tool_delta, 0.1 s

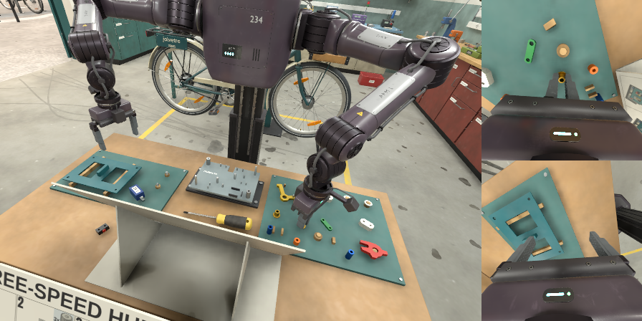R -372 453 662, 0 100 0, 55 -1 83, 110. L 221 528 414, 0 100 0, -74 0 -67, 13. Base. Camera 548, 5 61 79, 100 -8 0

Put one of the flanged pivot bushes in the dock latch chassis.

R500500500 L500501481500500500496 B500500500
